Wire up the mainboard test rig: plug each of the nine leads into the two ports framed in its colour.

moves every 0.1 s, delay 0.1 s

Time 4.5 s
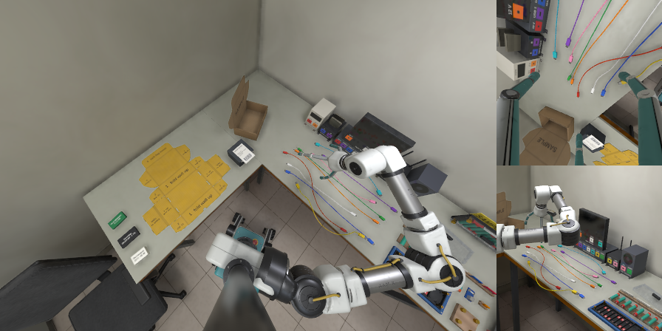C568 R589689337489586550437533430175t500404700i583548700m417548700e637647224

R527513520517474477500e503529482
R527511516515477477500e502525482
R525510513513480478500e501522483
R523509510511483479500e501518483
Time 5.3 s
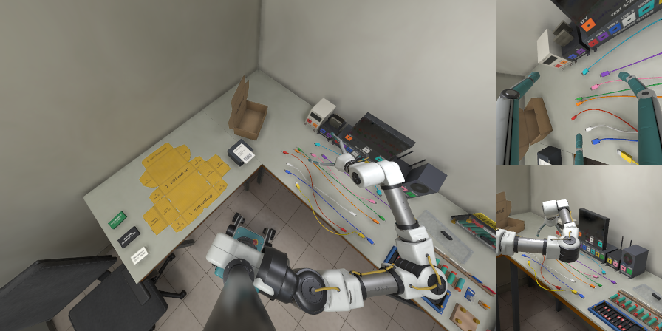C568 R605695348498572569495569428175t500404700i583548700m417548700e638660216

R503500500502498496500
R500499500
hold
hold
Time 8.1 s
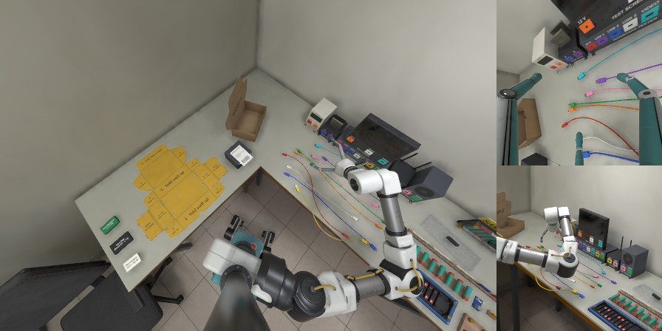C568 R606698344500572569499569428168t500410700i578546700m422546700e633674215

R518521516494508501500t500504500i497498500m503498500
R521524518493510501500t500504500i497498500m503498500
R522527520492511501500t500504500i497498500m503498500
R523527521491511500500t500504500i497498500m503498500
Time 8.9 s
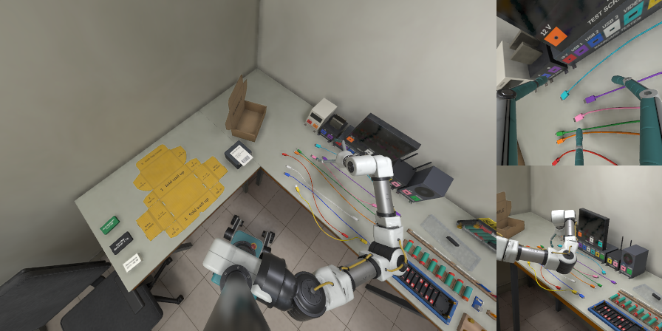C568 R621715355511583555481556420146t500422700i569540700m431540700e629678231

R515517513497506500500t500504500i497498500m503498500
R513514511498504499500t500504500i497498500m503498500
R511511508499503499500t500504500i497498500m503498500
R506507505t500504500i497498500m503498500
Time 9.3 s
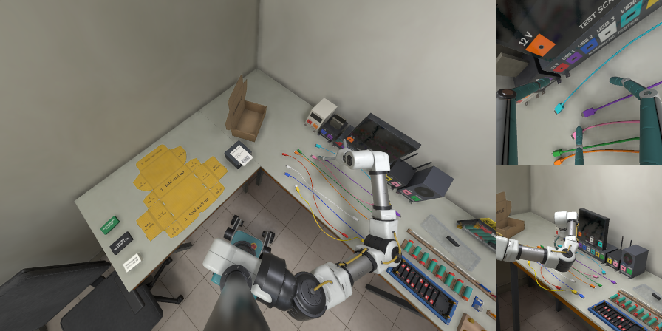C568 R627721358514585551476553419136t500427700i565538700m435538700e628679235

Rt500504500i497498500m503498500
Rt500504500i497498500m503498500
R499499500t500504500i496498500m504498500
Rt500504500i496498500m504498500
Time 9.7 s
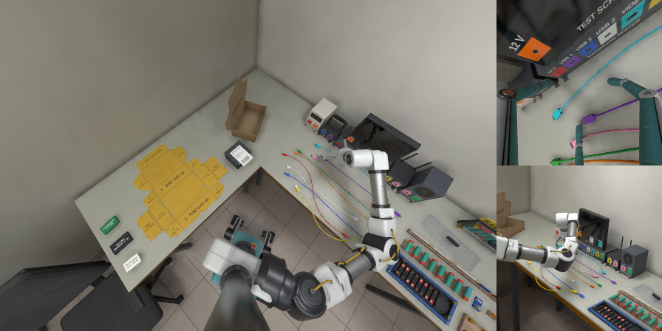C568 R628722359515585551475553419126t500433700i561535700m439535700e627680236

Rt500504500i496498500m504498500
Rt500504500i496498500m504498500
Rt500504500i496498500m504498500
Rt500504500i496498500m504498500
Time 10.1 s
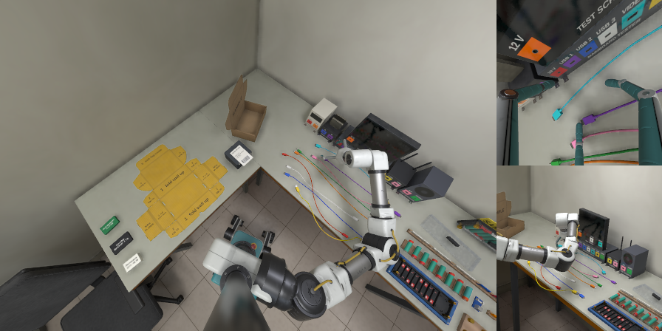C568 R628723359515585551475553419115t500438700i556533700m444532700e627680236

Rt500505500i496498500m504498500
Rt500505500i496498500m504498500
Rt500505500i496498500m504498500
Rt500505500i496498500m504498500
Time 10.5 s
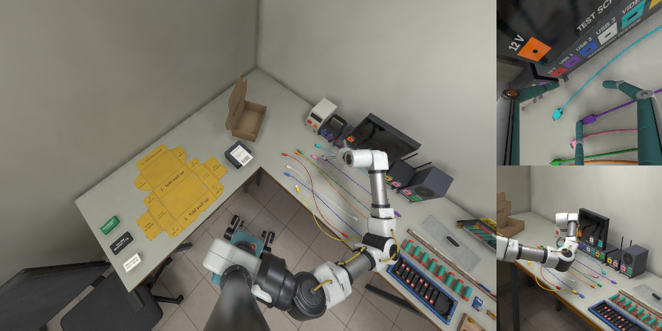C568 R628723359515585551475553419103t500444700i551530700m449530700e627680236

Rt500505500i496497500m504497500
Rt500505500i496497500m504497500
Rt500505500i496497500m504497500
Rt500505500i496498500m504498500
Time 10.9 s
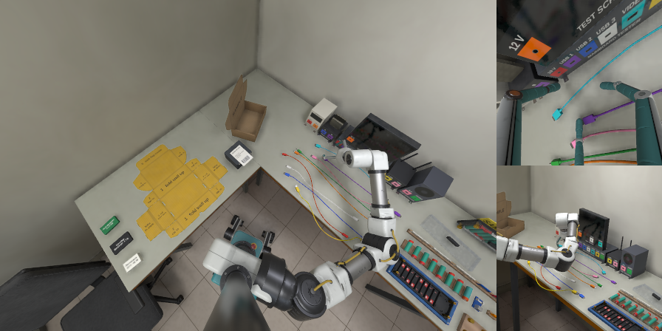C568 R628723359515585551475553419091t500451700i546527700m454527700e627680236

Rt500505500i496498500m504498500
Rt500505500i496498500m504498500
Rt500505500i496498500m504498500
Rt500505500i496498500m504497500
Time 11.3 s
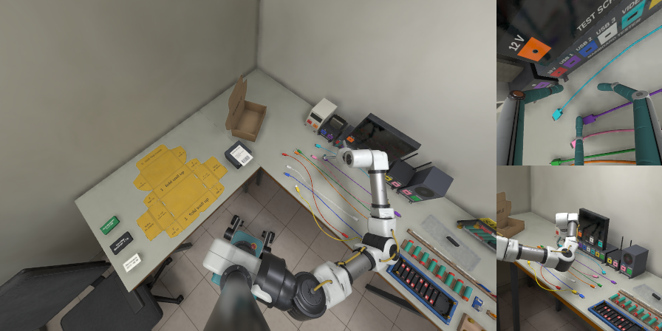C568 R628723359515585551475553419079t500458700i541524700m459524700e627680236

Rt500505500i496497500m504497500
Rt500505500i496497500m504497500
Rt500505500i496497500m505498500
Rt500506500i495498500m505498500
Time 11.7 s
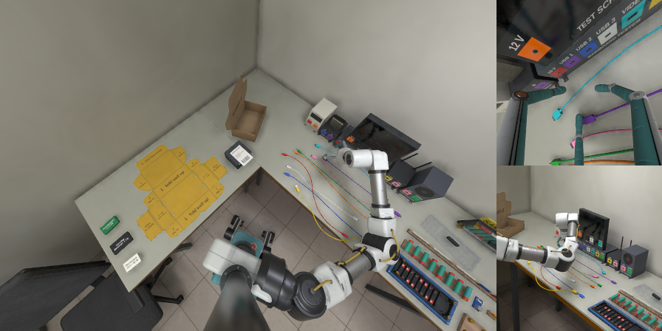C568 R628723359515585551475553419066t500464700i536521700m464520700e627680236

Rt500506500i495498500m505498500
R500500503t500506500i495498500m505497500
R502503507t500506500i495497500m505497500
R503505511t500506500i495497500m505497500
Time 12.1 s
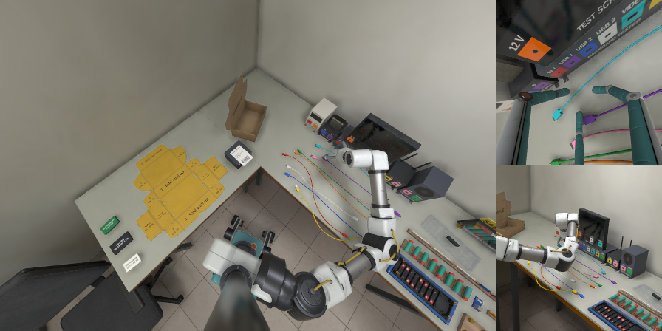C568 R628723360515585551475553419052t500473700i530518700m470517700e627680237

R504507512t500506500i495497500m505497500
R503508511t500506500i495497500m505497500
R503509509t500506500i495497500m505497500
R502509507t500506500i495497500m505497500
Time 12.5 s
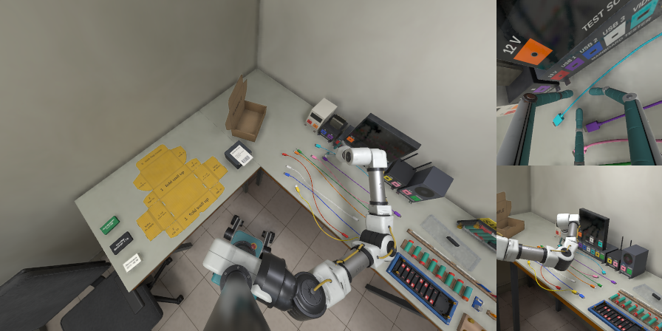C568 R630726364515585551475553419036t500481700i524514700m477514700e626681240

R500508504t500506500i495497500m505497500
R496506498t500506500i495498500m505497500
R491505492t500506500i495498500m505498500
R486504486t500506500i495500500m505498500
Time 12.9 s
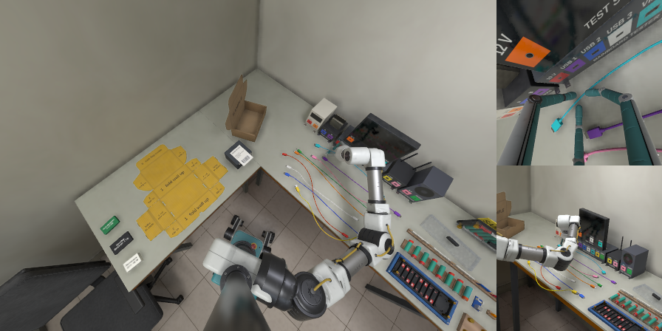C568 R630728365515585551475553419020t500489700i519507699m483508699e626682240

R481503480t500506499i495501500m505499500
R477502476t500506500i495501501m504500501
R475501473t500505500i496501501m504500501
R474501473t500504500i496501501m504500501
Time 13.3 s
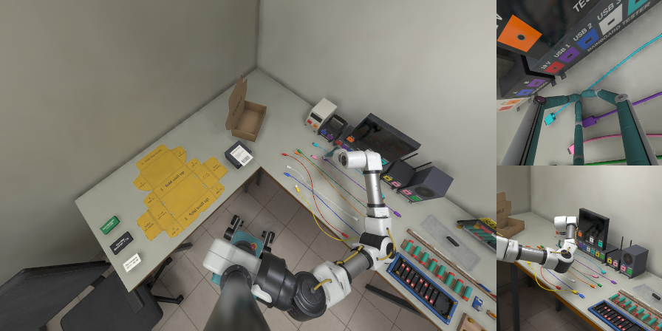C568 R625728359516584551475554419004t500497700i512503699m491504699e627682234

R476500474t500497500i495501501m502500501
R481496480t500489499i501504500m497504500
R488489488t500489499i502506500m495505500
R494478494i504506500m495505500
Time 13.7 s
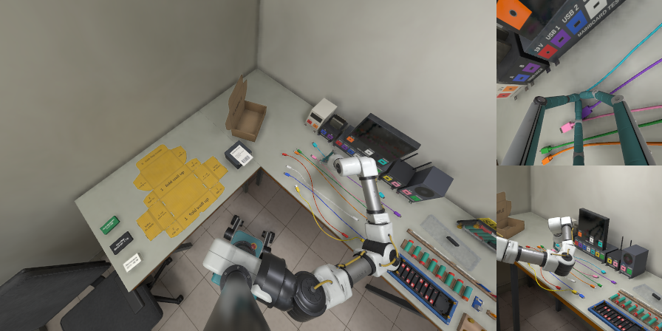C568 R618728352516585551475553419008t500490699i510505699m491505699e629682230

R497469498i502502500m498502500
R499471499i500499500m500499500
R498481499m501499500
hold
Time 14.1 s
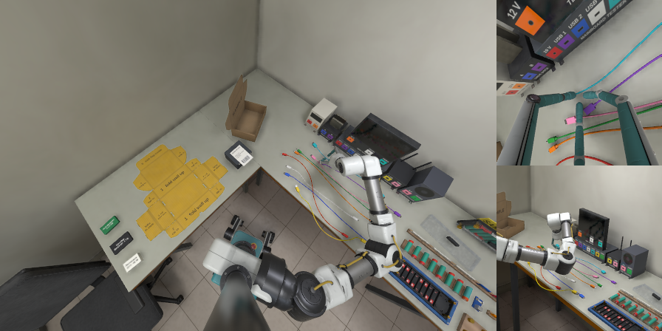C568 R617720351515585551475553419016t500486699i512508699m487507700e629679231

hold
hold
hold
R497498506500495500500t500496500i504502500m496502500
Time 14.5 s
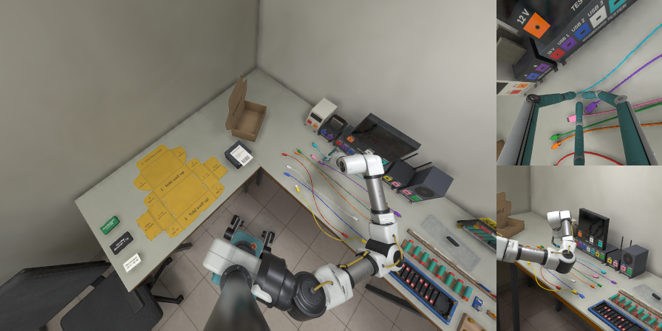C568 R617719351515585551475553419015t500486699i512507699m488507700e629679231

R495497511500490500500t500493500i507504500m494504500
R494496517500485501500i506503500
R494496519500481501500
R494497519501479501500
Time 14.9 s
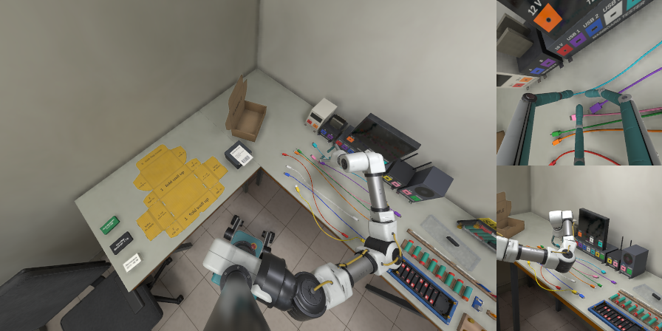C568 R615718356507585552487552416029t500479699i518511699m482511700e628679234

R494499518502478501500
R494500517503478501500
R495501517504478500500
R494502517504478500500
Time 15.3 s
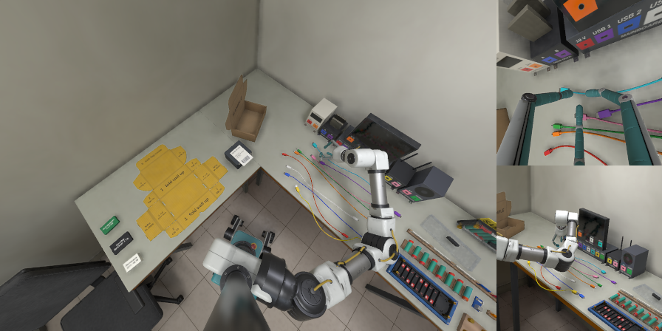C568 R613718362493584554507554416029t500479699i518511699m482511700e627681237

R494503518505478500500
R493505519506479500500
R493506519506480500500
R493507518505485500500
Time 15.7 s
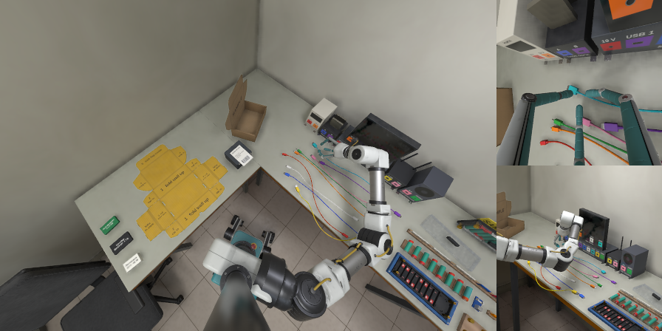C568 R610720368479581555527559424029t500479699i519511699m482511700e624683242

R493506515504490500500
R495504510
hold
hold
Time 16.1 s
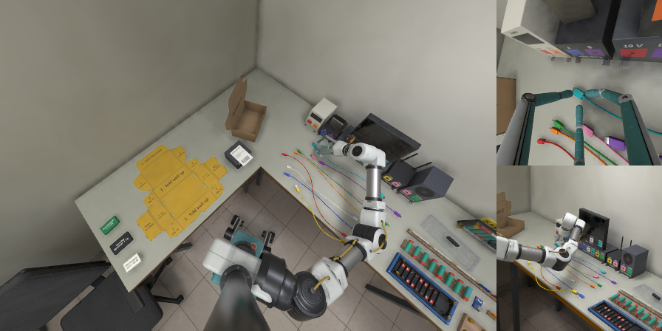C568 R608722372474579556533561428029t500479699i519511699m482511700e622685245

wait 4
R499498499
hold
hold
R495500505500498500500
R492503510500495500500
R490507511500494500500
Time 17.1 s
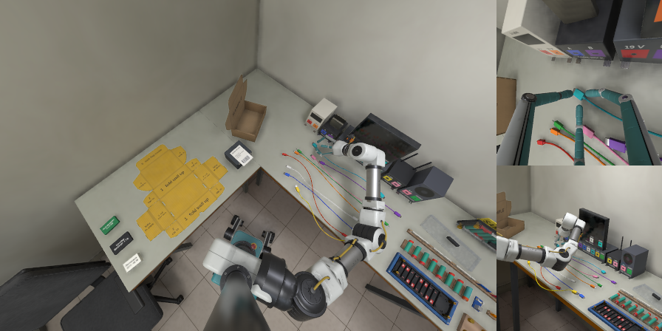C568 R608722373474579556534561429029t500479699i519511699m482511700e621685247

R492511509500494500500
R495512505
R497512502
hold
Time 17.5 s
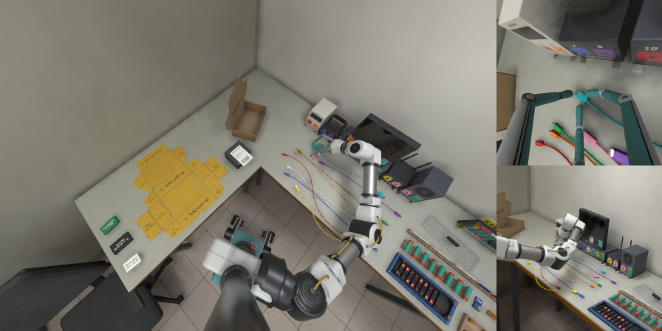C568 R606726376470579554538561431029t500479699i519511699m482511700e619686249

R498504499t500502500i498499500m502498500
R498501499t500504500i496498500m504497500
R498502500i496498500m504498500
R499501500t500504500i496499500m503499500
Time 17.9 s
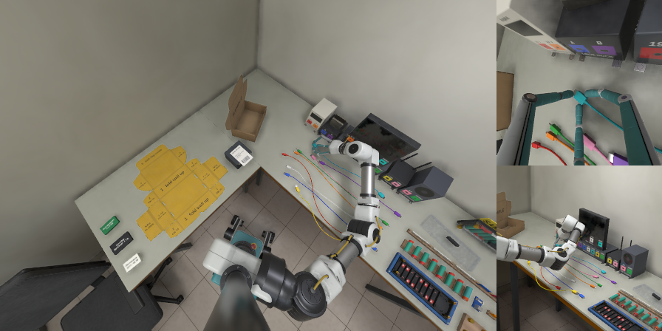C568 R605727376470579554538562431023t500482699i516508699m485508699e619687249

Ri496499499m505498499
Rt500508497i488494495m513494495
Rt500513494i480490491m521490491
R498498499t500510496i481491493
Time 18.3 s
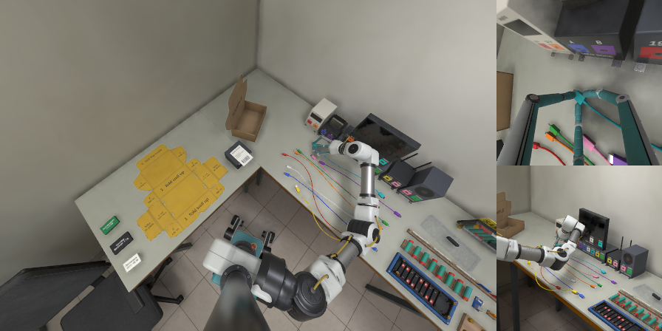C568 R606728376470579554538561431014t500490697i514505698m487504698e619687249

R498495499t500503499i484496495m516495494
R499492499i482496494m518495493
R499490500m517496494
R499487500i483496494
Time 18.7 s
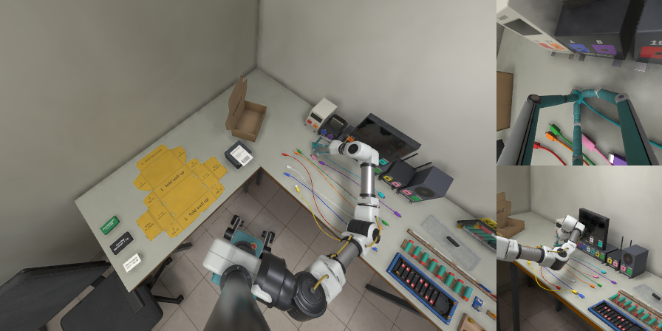C568 R605727376470579554538561431011t500493696i514503698m487502698e619686249

R499485499i483497495
R499482499m516497495
R499482499t500502500
R498485500t500501500i484496495
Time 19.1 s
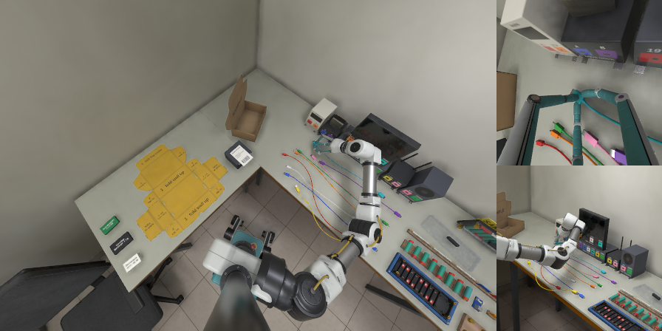C568 R606723376470579554538562431011t500493696i514503698m487503698e620684250

Ri484497495
Ri485497495m515498495
R499498499t500500499i486498496m514498496
R499499499
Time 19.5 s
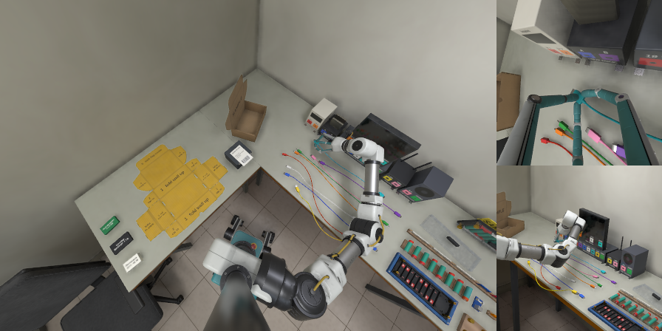C568 R605720376470579554538561431011t500492696i514503698m487503698e620683250

hold
Rt500503499i483495494m517495494
R499498499t500506499i480493493m520493493
R503498494499502500500m520493492
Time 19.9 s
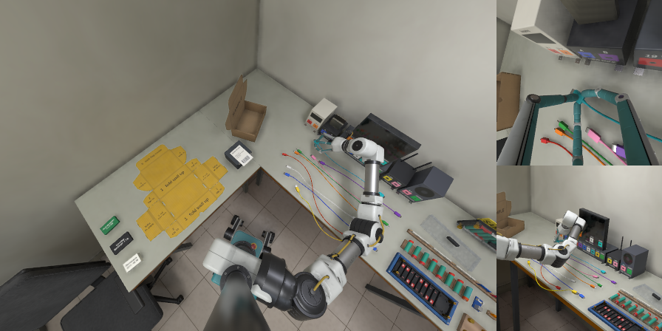C568 R605720376470579554538562431011t500493695i514503698m487502698e620683250

R509498489498505500500t500504499i481495493m519495493
R514498483497509500500t500502499i483496494m517497494
R518497480495512499500t500499500i486498496m514498496
R521497476494516499500i487499496m513499496
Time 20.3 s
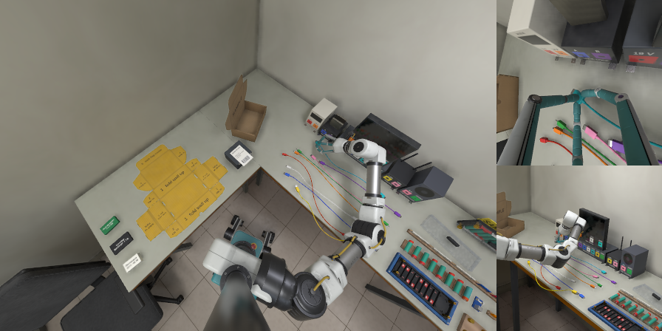C568 R609720372473580554534560427010t500493695i514503698m487502698e622682246

R522496474493519499500t500499500i488499496
R523497473494522499500m513499496
R522497474494523499500i487498496
R521497476495524499500t500502500i485497495m515498495
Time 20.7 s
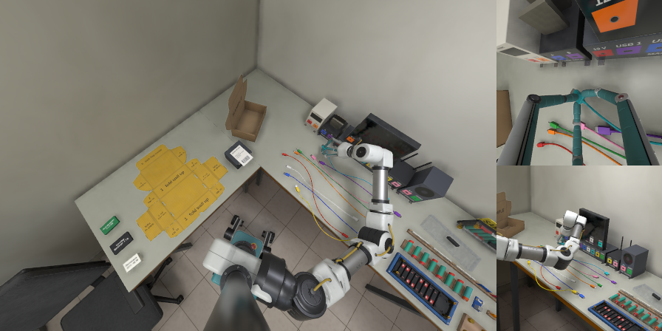C568 R618720364486584552517554418011t500492696i514503698m487502698e626680238

R520497477495524499500t500503499i484497494m516497494
R519497477497525498500
R519497477497525498500t500501500i485497495m516498495
R519497478499524498500m515498495
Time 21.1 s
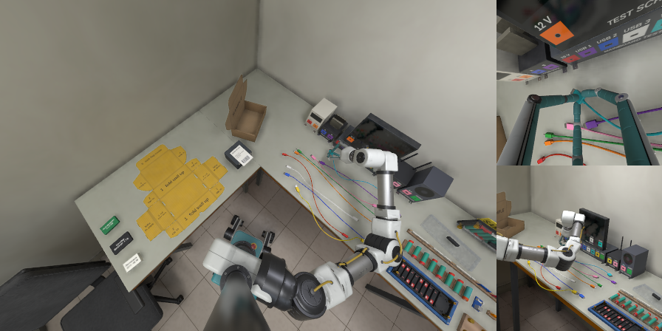C568 R626719357501586550494550414010t500493695i514503698m487502698e629677233

R519497478500524498500
R519498478501524497500i485498496
R520498477501525497500i486498496m514499496
R521498478502525497500t500500499
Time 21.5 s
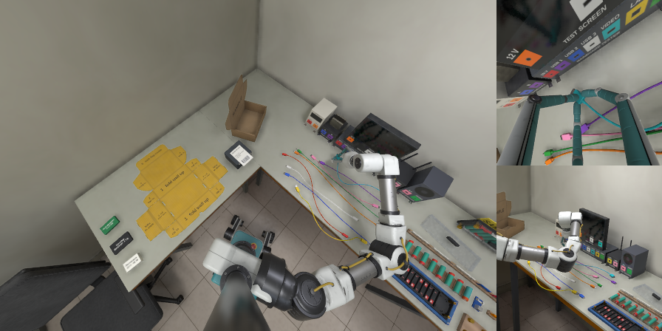C568 R633719349517586548472551418011t500493696i514503698m487502698e631676227

R524499478503524497500t500499500i487498496m513499496
R527500479505523497500
R530500481505522497500t500501500i485496495m515496495
R531500485505519497500t500502500i484496495
